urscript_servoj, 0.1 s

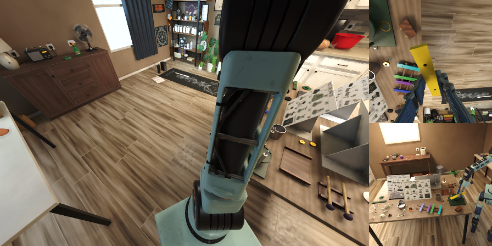R joints 24 10 -21 99 4 49 -1, 431 -364 1139, 27 -26 -93, 70 71 0, 27. Torso joints 355. Base. Camera -6 102 1493, 64 -29 -71, -42 -91 0
servoj([0.4112, 0.1784, -0.3603, 1.7302, 0.0719, 0.8599, -0.0142])
rq_move(205)
set_torso([0.355])
set_base([0.000, 0.000, 0.0000])

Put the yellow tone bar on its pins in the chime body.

servoj([0.4142, 0.1759, -0.3607, 1.7320, 0.0759, 0.8595, -0.0194])
rq_move(255)
set_base([-0.026, -0.015, 0.0019])
